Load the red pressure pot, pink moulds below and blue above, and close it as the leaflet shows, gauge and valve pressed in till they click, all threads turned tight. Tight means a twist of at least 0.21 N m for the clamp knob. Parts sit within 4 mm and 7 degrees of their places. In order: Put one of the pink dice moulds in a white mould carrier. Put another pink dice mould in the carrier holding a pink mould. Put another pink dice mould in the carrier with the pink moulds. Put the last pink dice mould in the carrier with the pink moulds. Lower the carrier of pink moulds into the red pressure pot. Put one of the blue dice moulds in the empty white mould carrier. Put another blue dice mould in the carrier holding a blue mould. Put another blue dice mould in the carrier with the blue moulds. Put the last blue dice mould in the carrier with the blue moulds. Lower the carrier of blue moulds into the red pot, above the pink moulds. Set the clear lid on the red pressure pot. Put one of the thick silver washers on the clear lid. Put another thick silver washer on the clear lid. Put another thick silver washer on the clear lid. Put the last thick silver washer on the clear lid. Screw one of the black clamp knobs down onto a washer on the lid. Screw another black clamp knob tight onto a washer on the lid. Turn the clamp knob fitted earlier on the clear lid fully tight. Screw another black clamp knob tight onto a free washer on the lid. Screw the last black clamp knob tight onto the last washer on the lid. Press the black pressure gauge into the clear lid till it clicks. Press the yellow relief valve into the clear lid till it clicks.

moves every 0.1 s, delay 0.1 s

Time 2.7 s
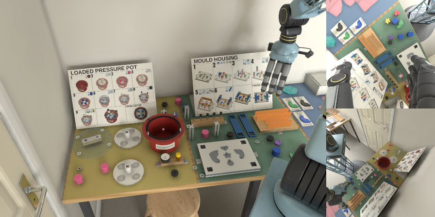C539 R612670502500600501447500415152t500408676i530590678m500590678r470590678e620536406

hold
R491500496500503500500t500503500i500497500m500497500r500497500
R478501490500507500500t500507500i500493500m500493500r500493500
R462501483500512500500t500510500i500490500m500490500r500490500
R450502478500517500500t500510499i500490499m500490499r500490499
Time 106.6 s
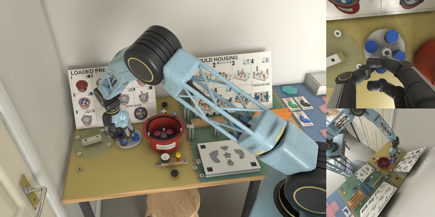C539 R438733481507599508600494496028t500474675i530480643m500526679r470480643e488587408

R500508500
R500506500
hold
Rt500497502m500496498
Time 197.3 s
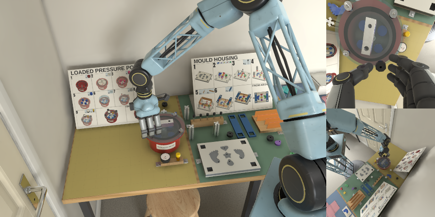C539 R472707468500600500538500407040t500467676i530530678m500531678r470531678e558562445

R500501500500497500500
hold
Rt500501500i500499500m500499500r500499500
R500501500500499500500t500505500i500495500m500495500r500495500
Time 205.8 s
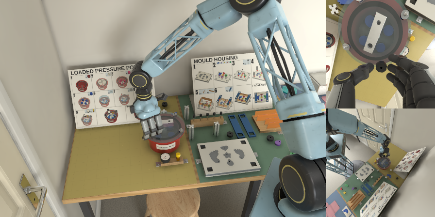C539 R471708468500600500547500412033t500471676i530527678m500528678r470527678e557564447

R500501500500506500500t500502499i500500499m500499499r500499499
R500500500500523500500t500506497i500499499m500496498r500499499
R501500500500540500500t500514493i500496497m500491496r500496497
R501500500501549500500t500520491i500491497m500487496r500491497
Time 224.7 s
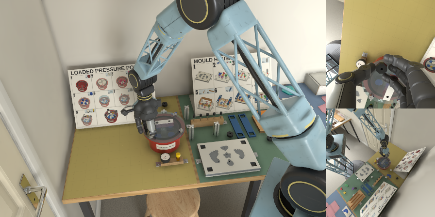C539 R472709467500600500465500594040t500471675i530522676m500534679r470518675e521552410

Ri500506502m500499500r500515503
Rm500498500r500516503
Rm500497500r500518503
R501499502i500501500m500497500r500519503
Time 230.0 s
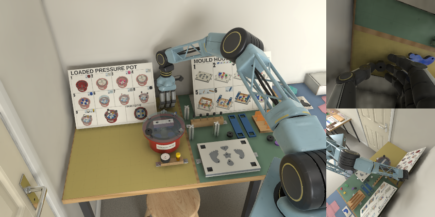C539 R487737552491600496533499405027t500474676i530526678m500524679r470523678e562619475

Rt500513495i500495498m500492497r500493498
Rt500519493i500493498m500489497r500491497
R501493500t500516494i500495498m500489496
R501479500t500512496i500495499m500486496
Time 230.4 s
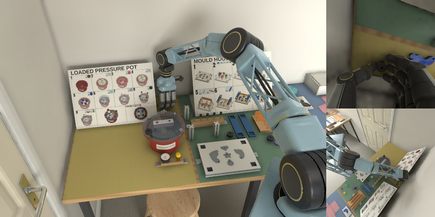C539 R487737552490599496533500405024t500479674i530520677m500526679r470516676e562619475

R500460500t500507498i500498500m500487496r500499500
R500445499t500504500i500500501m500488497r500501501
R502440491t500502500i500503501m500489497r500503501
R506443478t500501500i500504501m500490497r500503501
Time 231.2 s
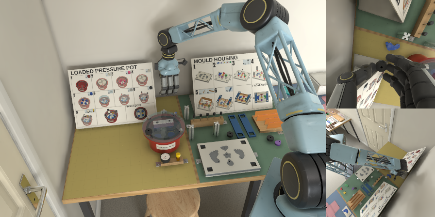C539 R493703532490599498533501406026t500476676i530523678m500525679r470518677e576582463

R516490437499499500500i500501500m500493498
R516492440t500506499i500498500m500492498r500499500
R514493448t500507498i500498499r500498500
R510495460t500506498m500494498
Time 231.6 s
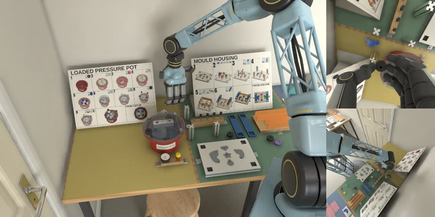C539 R498700510490599498534501406025t500475676i530523678m500524679r470519677e581568454

R507497475t500504499r500499500
R503499489t500503499i500501500m500494498r500501500
R501500497499499500500t500502500i500502501m500494499
R499500500t500501500m500495499
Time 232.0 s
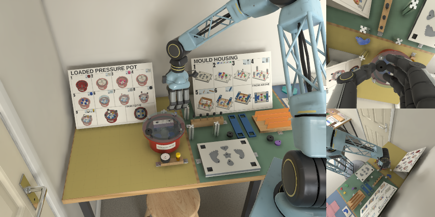C539 R500698501490599497534501406025t500476676i530522677m500525679r470518677e584561448

hold
Rr500501500
R500500500i500501500m500496499
R500503499
R499508499
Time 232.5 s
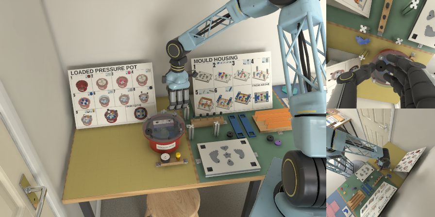C539 R500698501490599497535500406026t500475676i530523678m500524679r470519677e584562449

R499512499
R500513500
R501511500
R500509500
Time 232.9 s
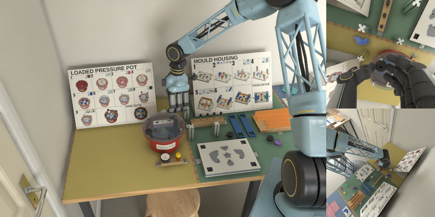C539 R500703500490599497535500406026t500475676i530524678m500524679r470519677e583564450

R500509499
R500511499
R500508500
hold
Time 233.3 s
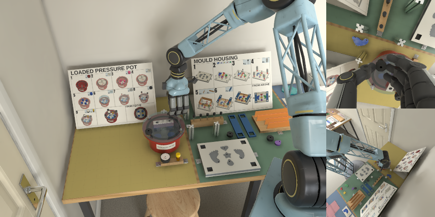C539 R500707500490599497535500406026t500475676i530524678m500524679r470519677e582566452

hold
R500502500500519499500
R501503500500538498500t500506498i500498500m500493498r500498500
R500502500500547497500t500514494i500493498m500489496r500494498
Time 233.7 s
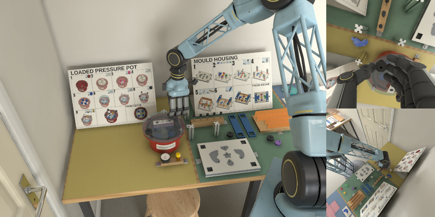C539 R500708501490599497526500403026t500475676i530524678m500525679r470519677e580565452

R501501500500547497500t500522491i500489497m500484495r500490497
R501501500500548497500t500524490i500490497m500484495r500490497
R501500499500548497500t500522491m500482495
R501500499499549497500i500496499m500480494
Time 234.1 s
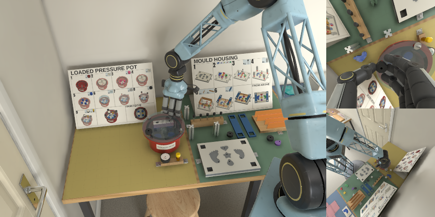C539 R501708501494600503451499413023t500478675i530514675m500525679r470510675e564558443

R501500498498550498500
R501500498498551498500
R501500498498552498500t500521491m500479493r500499499
R501500497498553498500
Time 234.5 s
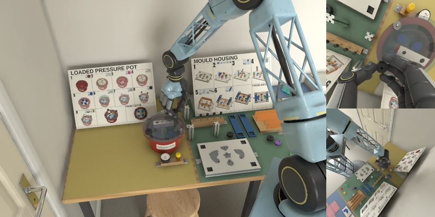C539 R501708501498600502405499468023t500479675i530511674m500526679r470508674e553556438

R501500497498554499500
R500500497499554499500
R500500497499553499500
R499500497499553499500t500520492m500477493
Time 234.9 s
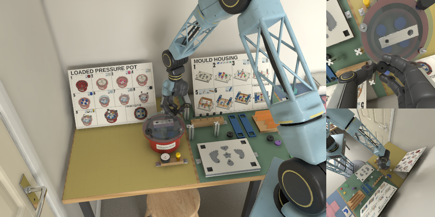C539 R502708501499600500406499535023t500480675i530511674m500527679r470507673e546555434

R499500497500554499500
R499500497500554499500
R499500497500554499500
R498500498499554499500i500499499m500476492r500499500
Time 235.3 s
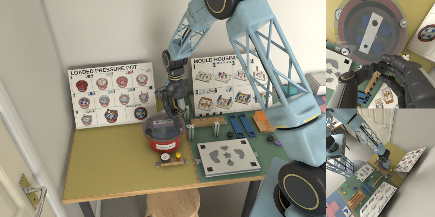C539 R502709500499600501467499595023t500480675i530511674m500527679r470507673e534555426

R498500498499553499500
R498500498500552500500
R499500499500552500500
R499500499499552500500
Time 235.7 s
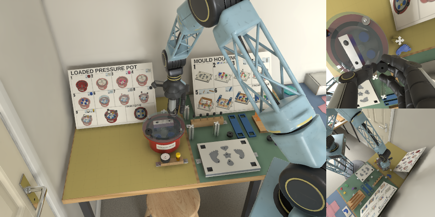C539 R501709499500600501534500594023t500480675i530510674m500527679r470506673e527557422

R499500500499551500500
R499500500500551500500
R499500500500551500500
R499500500500551500500
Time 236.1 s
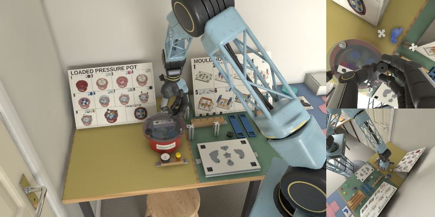C539 R500709499500600500593500537023t500480675i530510673m500527679r470506673e515561415

R500500500500550500500
R500500500500549500500
R500500500500549500500
R500500500500546500500
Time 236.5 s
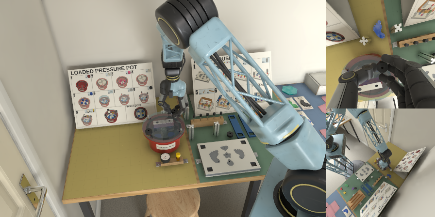C539 R500709500500600500594500466023t500480676i530510673m500527679r470506673e505566411

R501499499500529500500
R501500498500511501500i500500501m500475492
R501500498
hold
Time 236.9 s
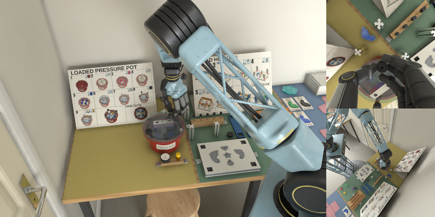C539 R500709500500600500577500436023t500480676i530510674m500527679r470506673e502568409

Rt500515494m500481495
Rt500505498m500493499
R501499498500498500500t500499500m500501500
R501497499500497500500i500501500r500501500
R501495500500493500500i500502500m500501500r500502500
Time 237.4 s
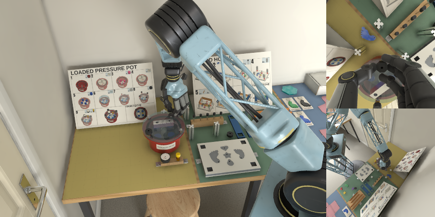C539 R500708500500600500577500436026t500477676i530510674m500527679r470506673e503568409

R501490500500476500500t500500499m500501500
R501485500499458500500t500498499i500504500m500503500r500504500
R501488499499450500500t500493499i500509501m500506499r500512502
R500495499500449500500t500490500i500515503m500507499r500519504
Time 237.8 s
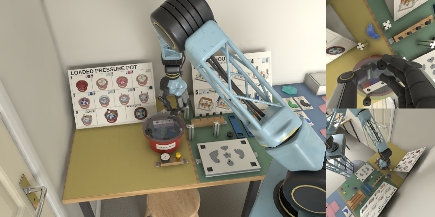C539 R500705500500600500593500464028t500477676i530512674m500529679r470508673e507564410

R500500498500449500500i500514503m500504499r500517504
R501500499500449501500i500510502r500512502
R501499499499449501500t500498500m500499500r500506501
R501500499499450500500i500503501m500498500
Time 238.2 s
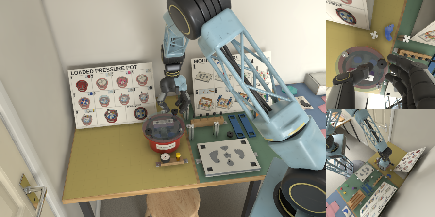C539 R500703500500600500589500546043t500468676i530528677m500535678r470528677e519557416

R500500499500450500500m500497500r500502501
R501500499500449500500m500497500
R502500500499449501500
R502500500499450501500
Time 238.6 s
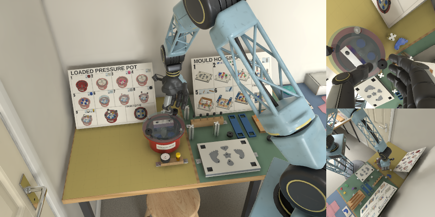C539 R500704499501600500535500594041t500467676i530530678m500532678r470530678e528554420

R502499500500450500500
R502499499500449500500
R501500500499449500500
R502501501499450501500
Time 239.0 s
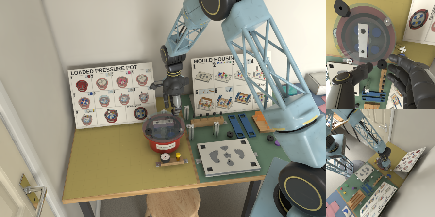C539 R501703499500600500471500596040t500467676i530530678m500531678r470530678e535553424

R501500501500449501500
R501499501500448500500
R501500501500447500500
R501501501499447500500
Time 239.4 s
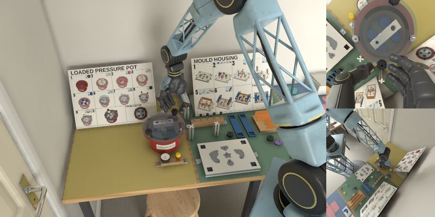C539 R501703499500600500414500550040t500467676i530530678m500531678r470530678e544553429

R500500501499448500500
R499500502499449500500
R499500501500449501500
R500500501500449501500
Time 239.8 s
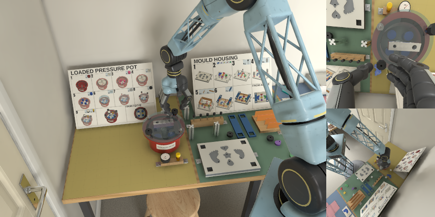C539 R501703500501600500403501477040t500467676i530530678m500531678r470530678e553554435

R500500501500449500500
R499500501499450500500
R499500501499450500500
R499505500499449501500
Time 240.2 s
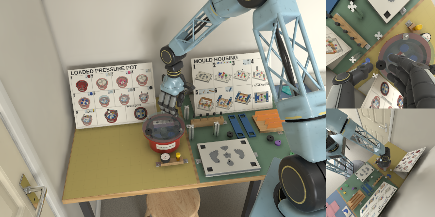C539 R501703501500600500452500412040t500467676i530530678m500531678r470530678e563557441

R499512500500448501500
R499513500500459500500
R499507500500480500500
hold
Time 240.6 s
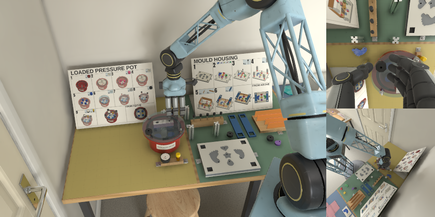C539 R501707501500600500511500401040t500467676i530530678m500531678r470530678e568561447

hold
hold
R500503500500495500500t500503500i500496500m500496500r500496500
R500505500500491500500t500507500i500493500m500493500r500492500
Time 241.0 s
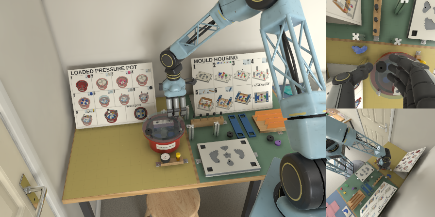C539 R500707501500600500516500401040t500467676i530530678m500531678r470530678e569562447

Rt500510500i500490500m500490500r500490500
R501501501500504500500t500511500i500493500m500489500r500493500
R501499500500524500500t500505500i500494500m500500499r500494500
R501500500500542500500t500502499i500498499m500497498r500498499
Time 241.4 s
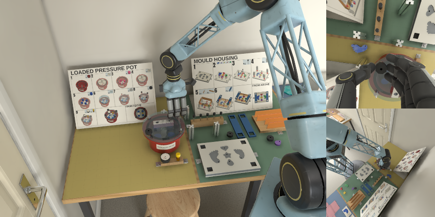C539 R501709501500600500520500402026t500475676i530521678m500525679r470521678e569563448

R501500500501550500500t500510496i500495498m500491497r500495498
R501500499501552500500t500518492i500491496m500486496r500491496
R501499499500552500500t500522490i500490496m500484495r500490496
R501499499500552499500t500521491
